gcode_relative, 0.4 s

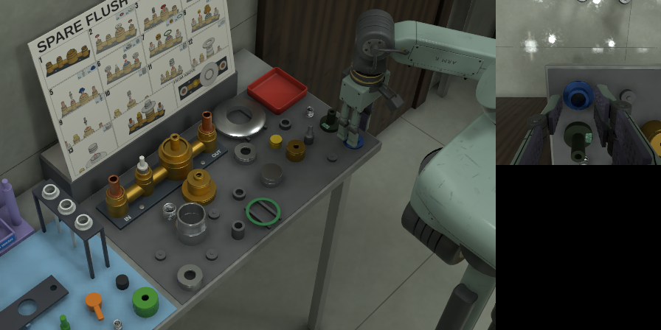R 534 -160 40, 0 0 -100, -3 100 0, 38. Camera -94 815 1246, 45 -47 -76, -70 -72 4

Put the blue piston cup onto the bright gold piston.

G91 G1 X0.9 Y-0.5 Z-8.8
